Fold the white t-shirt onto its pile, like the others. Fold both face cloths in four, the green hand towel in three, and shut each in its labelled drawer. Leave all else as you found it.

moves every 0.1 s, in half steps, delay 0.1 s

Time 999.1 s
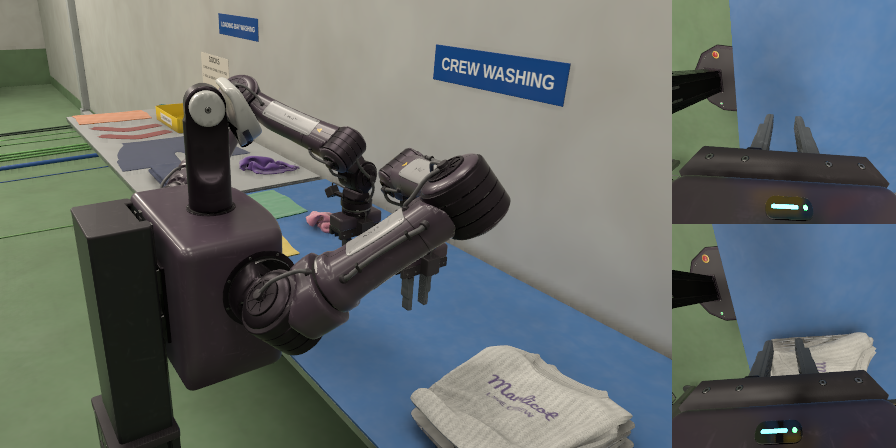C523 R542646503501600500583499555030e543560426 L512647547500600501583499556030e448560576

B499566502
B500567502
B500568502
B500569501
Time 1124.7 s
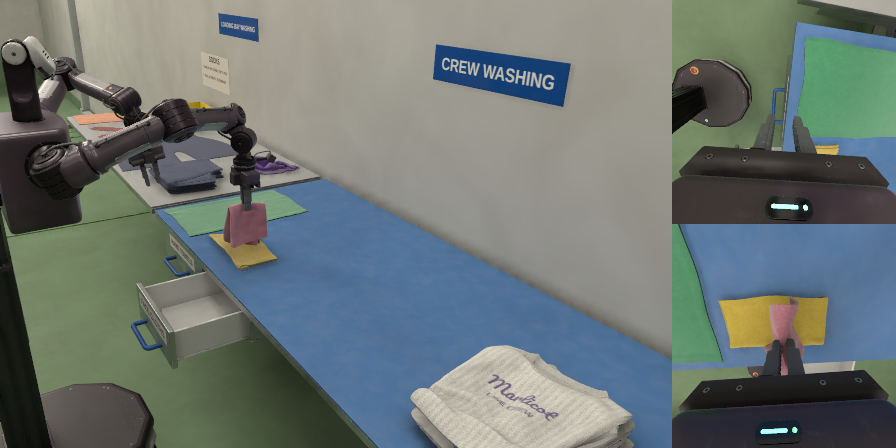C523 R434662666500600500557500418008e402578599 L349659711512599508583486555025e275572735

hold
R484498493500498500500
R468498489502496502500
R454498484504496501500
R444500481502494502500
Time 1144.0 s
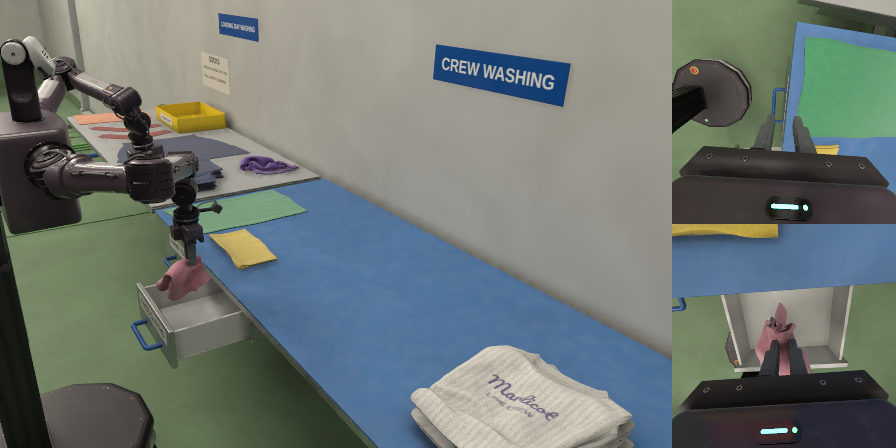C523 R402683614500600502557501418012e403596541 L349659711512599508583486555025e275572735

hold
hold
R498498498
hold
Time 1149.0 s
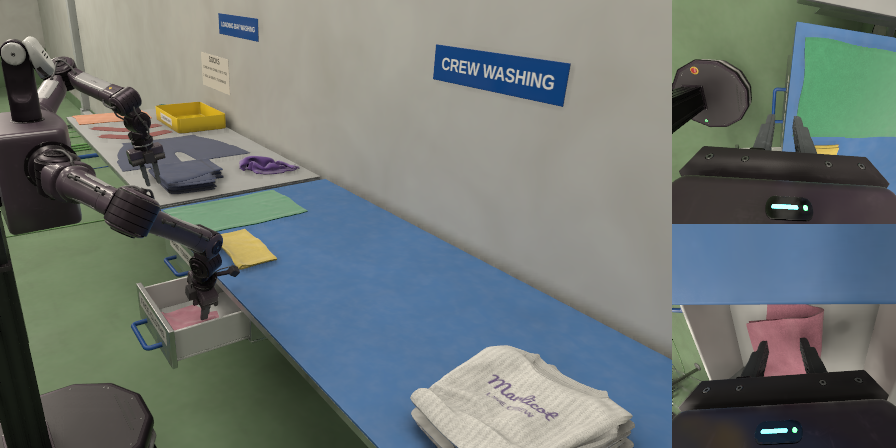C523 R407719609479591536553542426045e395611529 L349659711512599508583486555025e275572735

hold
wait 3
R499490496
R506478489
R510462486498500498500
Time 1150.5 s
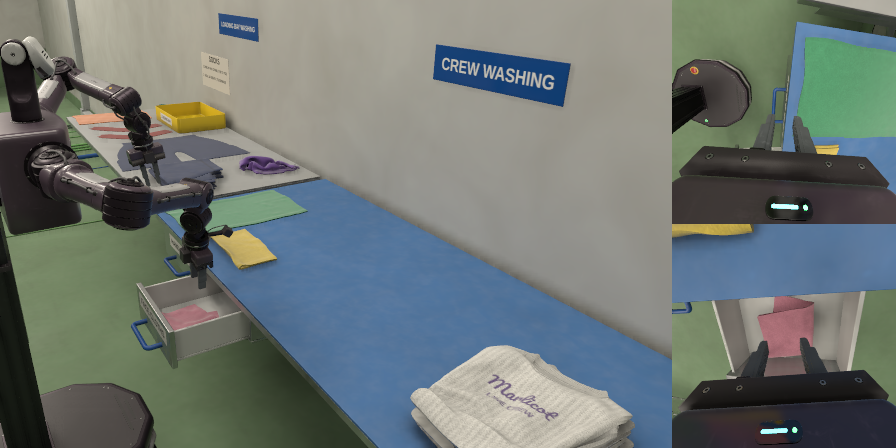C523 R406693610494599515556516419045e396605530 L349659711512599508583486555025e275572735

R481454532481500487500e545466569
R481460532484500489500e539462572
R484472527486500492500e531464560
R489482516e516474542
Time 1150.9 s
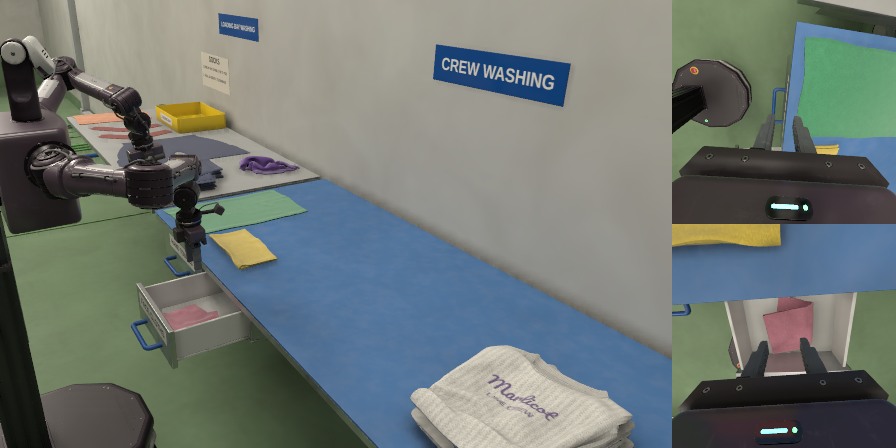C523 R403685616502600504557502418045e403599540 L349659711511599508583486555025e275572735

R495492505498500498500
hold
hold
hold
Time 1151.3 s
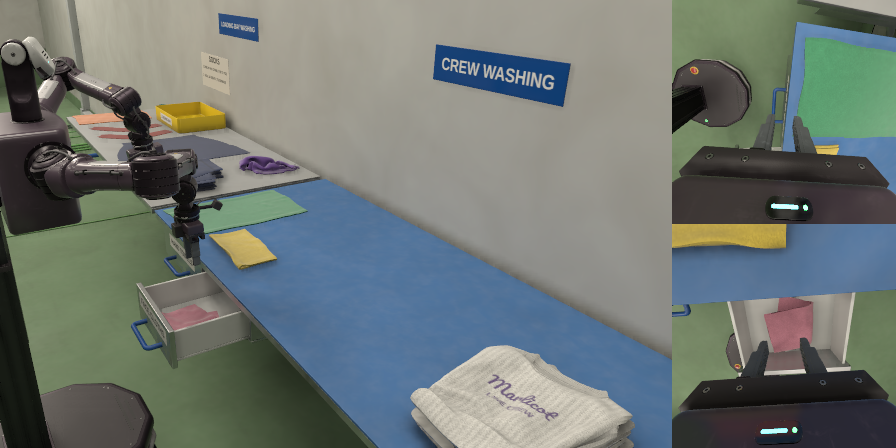C523 R402683617503600502557500418045e405596545 L349659711512599508583486555025e275572735

hold
B499500500
B490500500
B476500500
B462500500
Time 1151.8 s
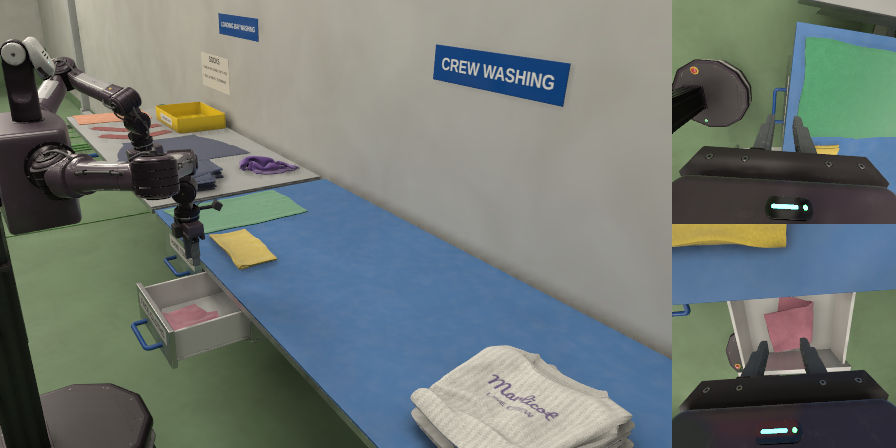C523 R402684617503600502557500418045e403596544 L348659711511599508583486555025e274572734

B453500500
B452500499
B460500499
B474500500
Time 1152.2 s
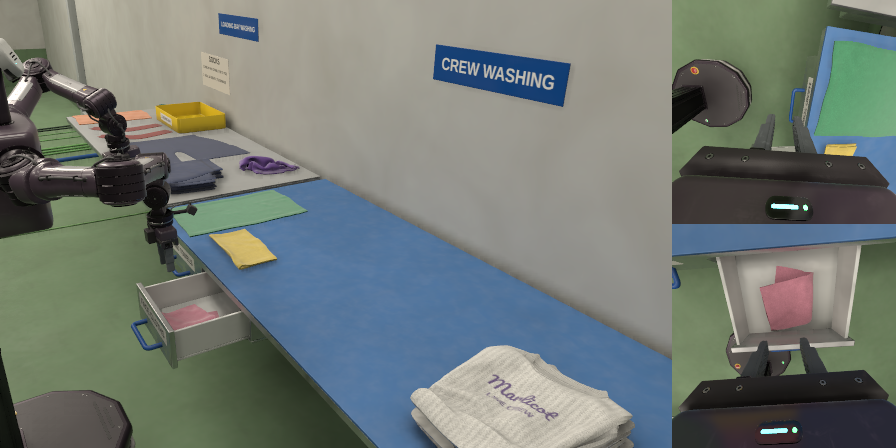C523 R384683605504600502557500418045e387596533 L331658699512599508583485554025e258572723

hold
hold
hold
hold
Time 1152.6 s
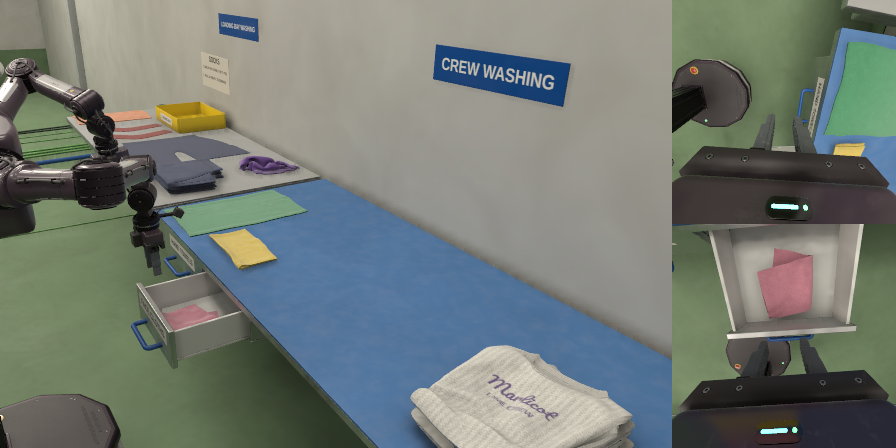C523 R380683602503600502557500418045e382596530 L327659696512599508583486555025e253572720

hold
hold
hold
hold
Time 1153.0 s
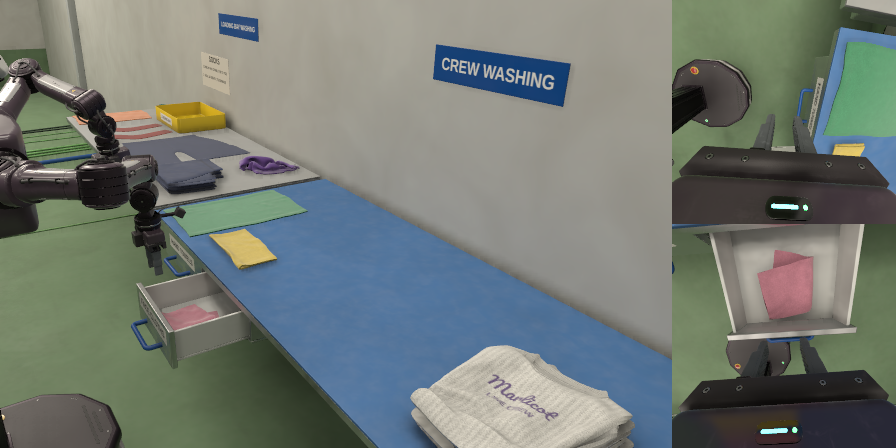C523 R380683602503600502557500418045e382596530 L326658696512599508583486554025e253572720

hold
hold
R495502497500492500500e500494502
R497506496500484500500e499484506
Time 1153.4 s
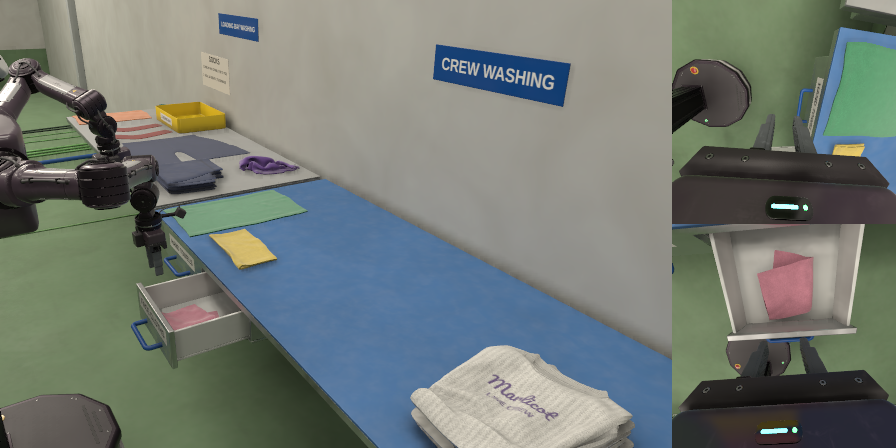C523 R380683602503600502557500418045e382596530 L327659696511599508583486555025e253572720

R497508496500476500500
R497510496500468500500
R497514494498466500500
R499514494498468500500
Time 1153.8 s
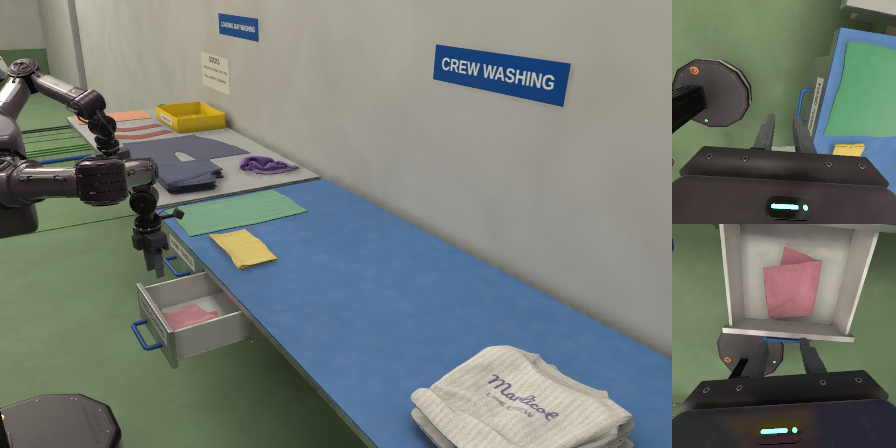C523 R380685601502600502571500429045e382594530 L327659696512599508583486555025e253572720

R497514494500468500500
R497512494500466500500
R497512494500466498500
R497514496500468498500
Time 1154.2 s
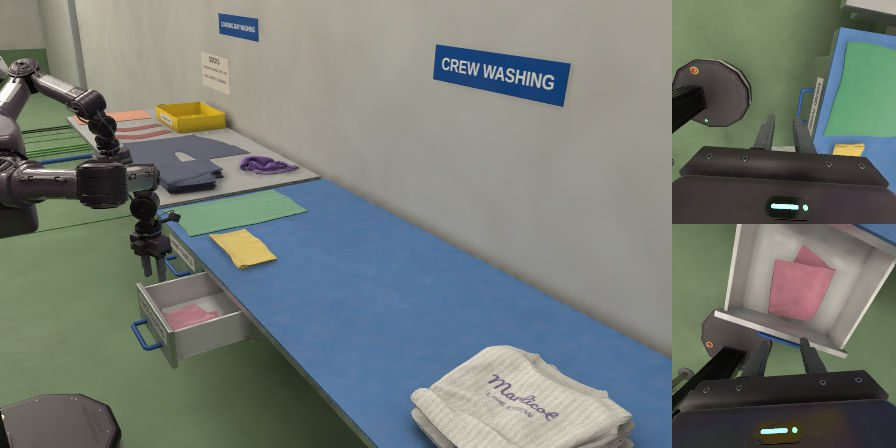C523 R380689600502600502588499453045e382596529 L327659696512599508583486554025e253572720

R497514494498468500500
R497512494498468500500
R497512496500468500500
R497514494500466500500
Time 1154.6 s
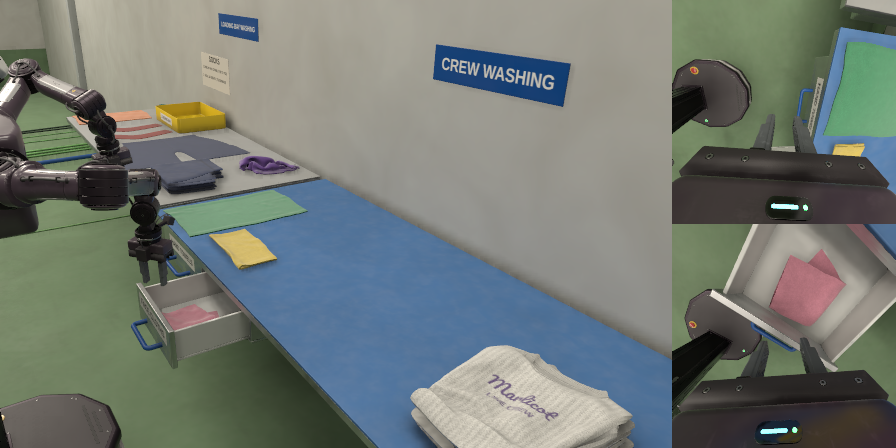C523 R380692599501600501596499473045e382597530 L327659696512599508583486554025e253572720

R497514494500466500500
R497512494500468500500
R497512494498468500500
R497514494498468500500
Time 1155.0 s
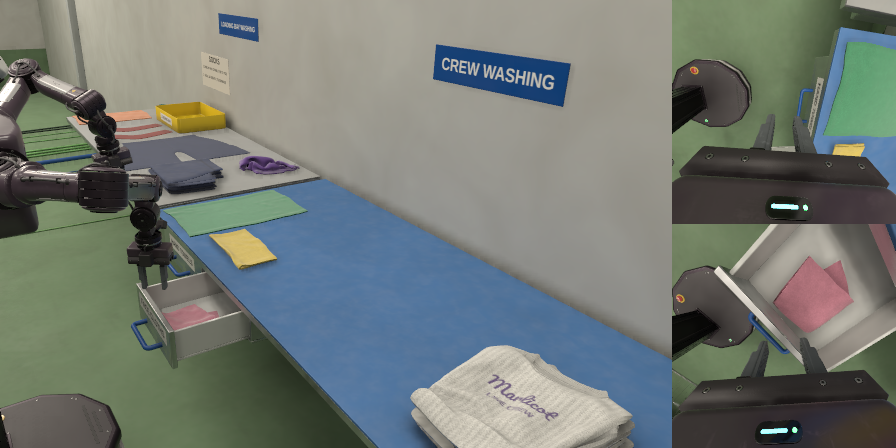C523 R379695598501600502600499499045e382598529 L327659696512599508583486554025e253572720

R497514496500468500500
R497512496500466500500
R497512494500466500500e503494506
R497514494500468498500e503496506
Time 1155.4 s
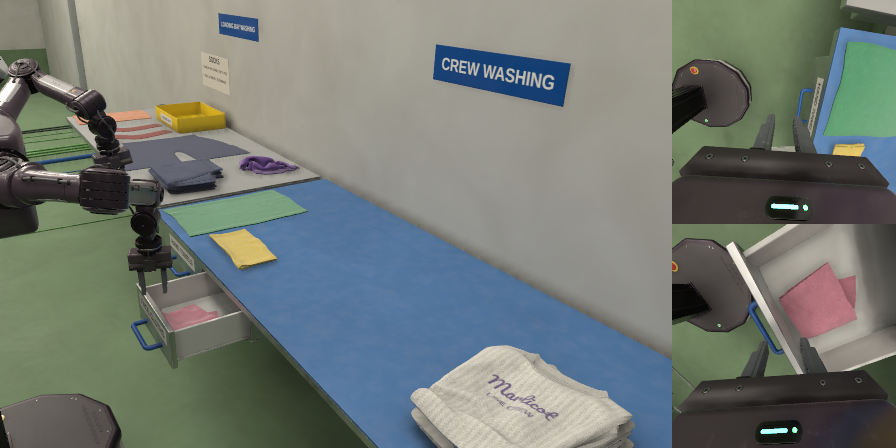C523 R379699597500600501597500525045e383599530 L327659696512599508583486555025e253572720

R497514494500468498500e502506502
R497512494498468500500e502512502
R499508496498476500500
R498506498500484500500
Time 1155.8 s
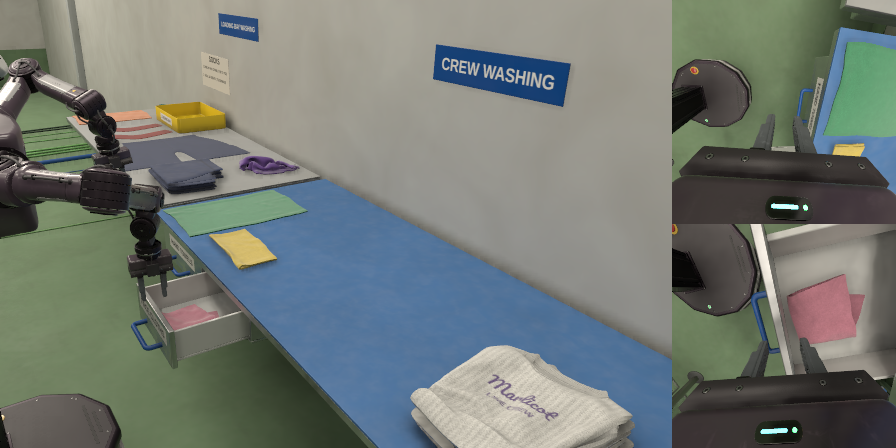C523 R379702596500600500586500551045e383600530 L327659696512599508583486554025e253572720

R498502498500492500500
R498500498500498500500
hold
hold
R498508498
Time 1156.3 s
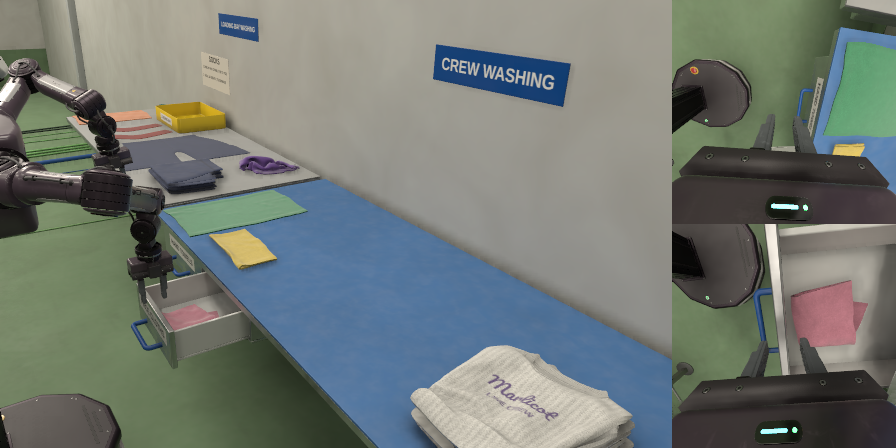C523 R379703596500600500583500555045e383600530 L327659696512599508583486555025e253572720

R498520498
R498530498e505524507
R496534499e503526504
R496530499
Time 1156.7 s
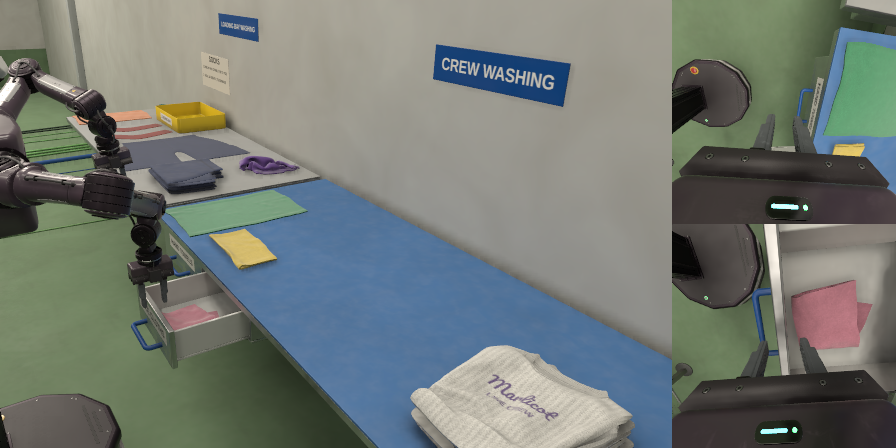C523 R379708596500600500583500555045e384604531 L327659696512599508583486555025e253572720

R498520498
R498508498
hold
hold
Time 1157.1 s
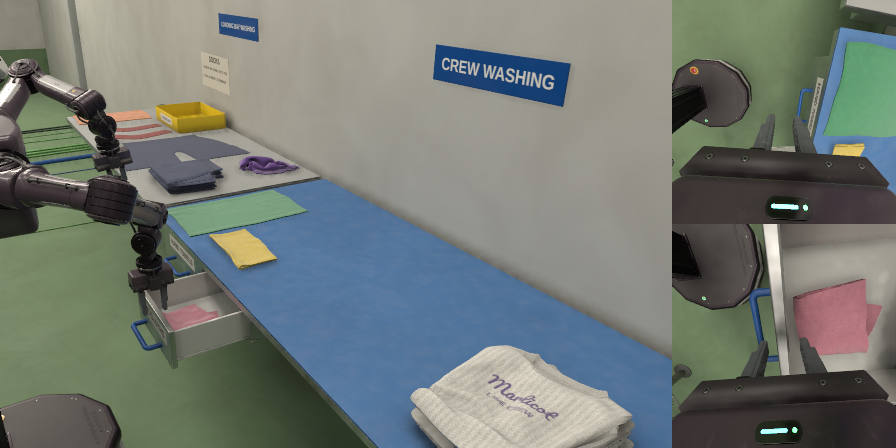C523 R378712596500600500583500555045e384605532 L327659696512599508583486555025e253572720

R500498498500500500496
hold
R498498500
hold
R498500500502500500496
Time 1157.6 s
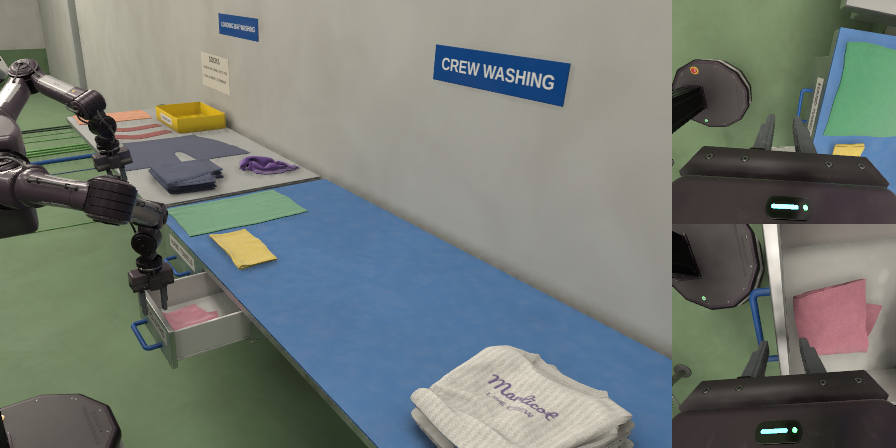C523 R378712596500600500583500555041e384605532 L327659696512599508583486555025e253572720

hold
R498498498500500500496
R498498498
R498498500500500498496
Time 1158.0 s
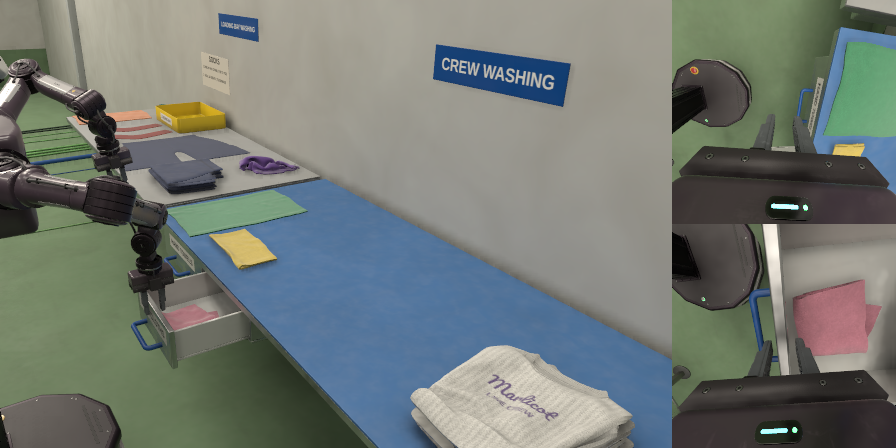C523 R378712596500600500583500555033e384606532 L327659696512599508583486555025e253572720

hold
R498500498500500500496
hold
R500498498500500500496
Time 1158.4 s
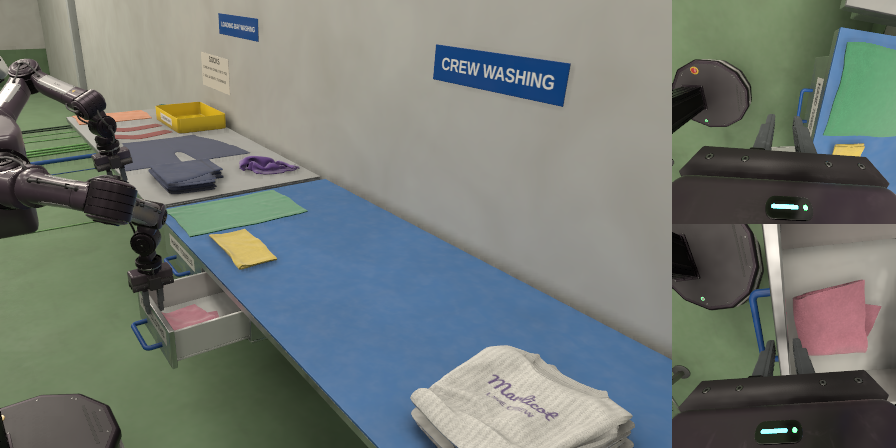C523 R378712596500600500583500555025e384606532 L327659696512599508583486555025e253572720

hold
R498498500500500500496
hold
R500500500500500500496
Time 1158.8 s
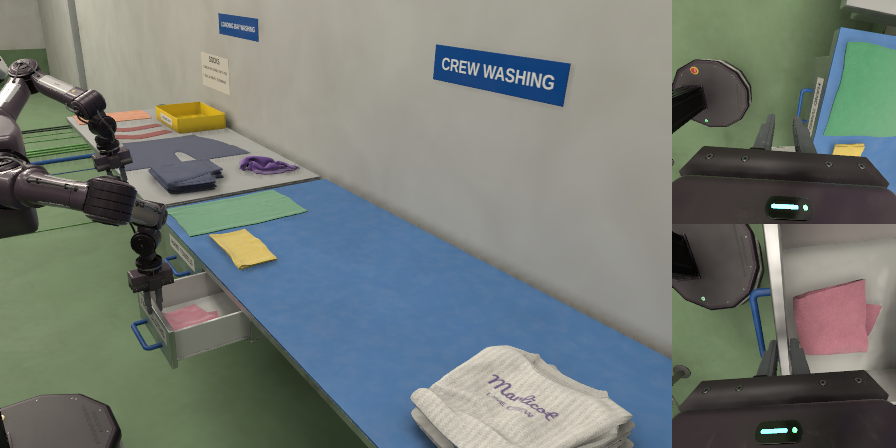C523 R378712596500600500583500555017e384606532 L327659696512599508583486554025e253572720

hold
R500500500500500500496
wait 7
R498500498
R493500495
R489498494
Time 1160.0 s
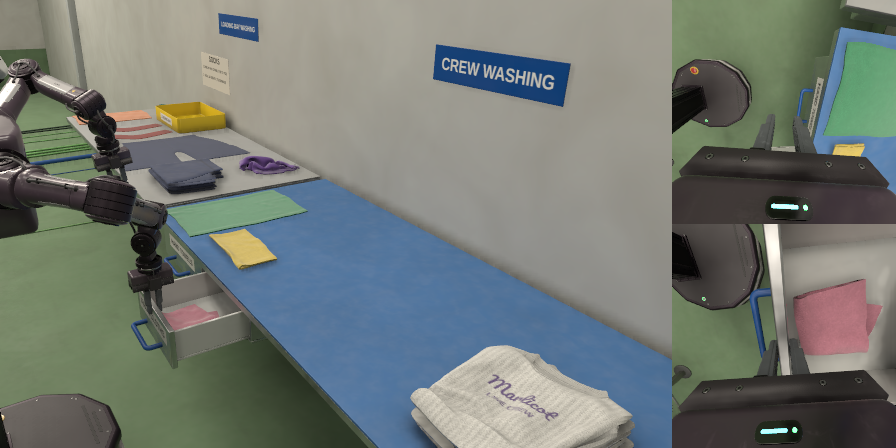C523 R378712596500600500584500555016e384606532 L327659696512599508583486555025e253572720

R486498490
R486500490
R486500490
R486500490500498500500
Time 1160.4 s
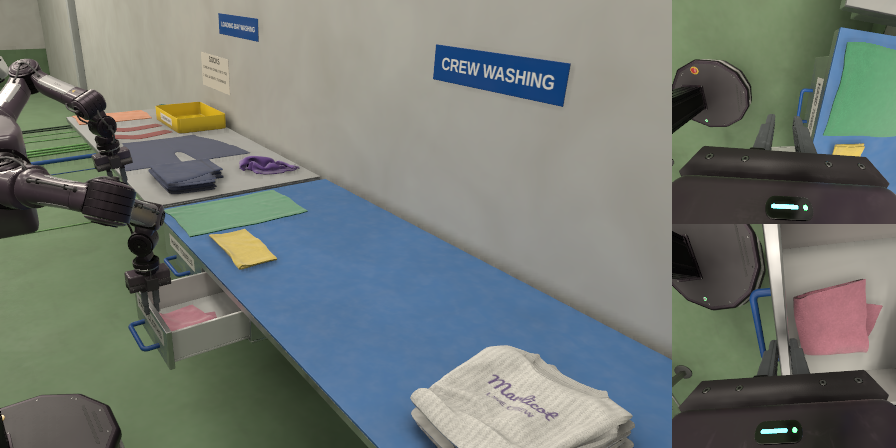C523 R376712594500600500584500555016e383606530 L327659696512599508583486555025e253572720

R486500490
R486500490
R486500490
R488500492
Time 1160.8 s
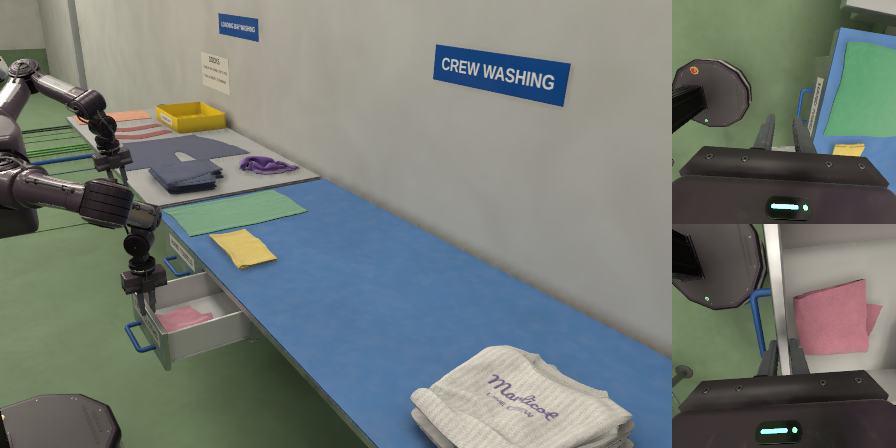C523 R374712593500600500584500555016e382606529 L327659696512599508583486555025e253572720

R488500492
R486500490
R486500490
R486500490
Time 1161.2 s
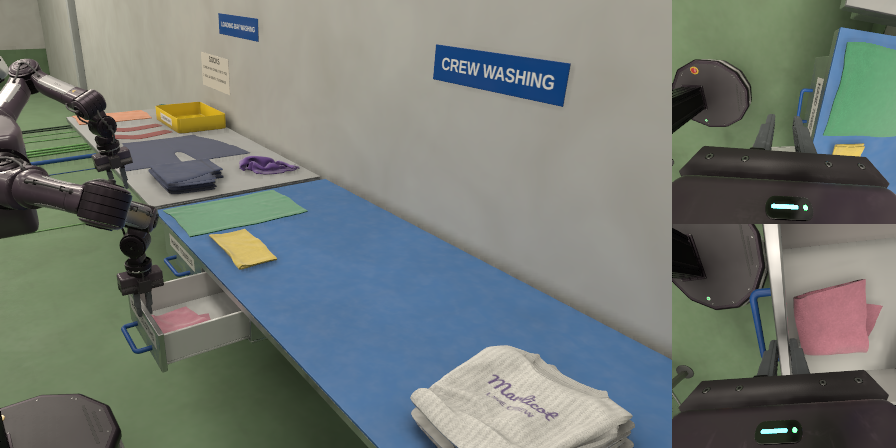C523 R372712592500600500583500555016e382606528 L327659696512599508583486555025e253572720

R488500490e495508493
R488500492e497510492
R488500492e499508492
R488500490
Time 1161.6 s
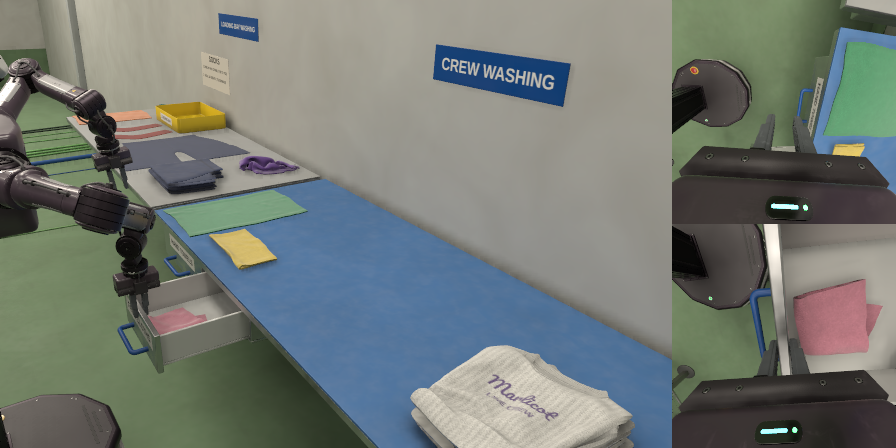C523 R370712590500600500583500555016e381608525 L327659696512599508583486554025e253572720

R488500490
R488500492
R488500490
R488500490
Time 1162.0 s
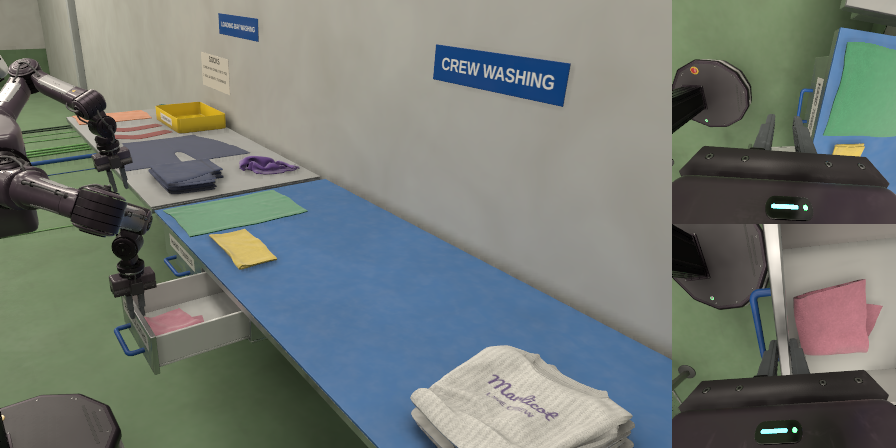C523 R368712589500600500583500555016e380609524 L327659696512599508583486554025e253572720

R488500490
R488500490
R488500490
R488500490
